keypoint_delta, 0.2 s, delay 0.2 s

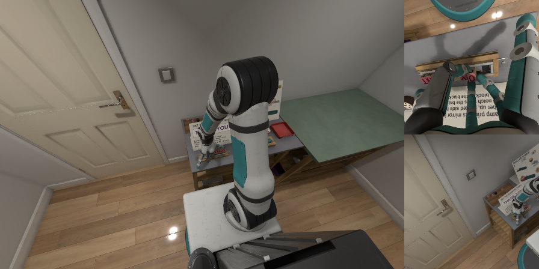R 37 777 429, 7 100 5, -62 0 79, 21, tips 0 -18 147, 106 -34 135, 10 15 147, -11 15 146, -109 -35 133. Base. Camera 818, 0 80 60, 100 0 0

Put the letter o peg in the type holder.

R501507500490500511508500488t500502499i500500500m498499499r502498499l500500500
